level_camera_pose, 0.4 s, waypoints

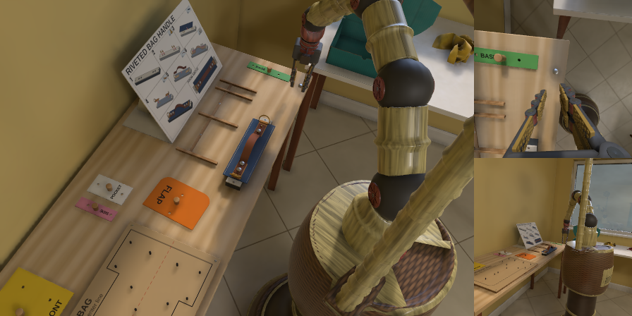R 301 1114 1152, -1 100 -1, 97 1 -25, 30. Base. Camera 1172, 5 81 58, 100 -7 0
R575779538499600499597501475030 B500500500

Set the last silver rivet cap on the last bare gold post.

R579781545500600500596500474030
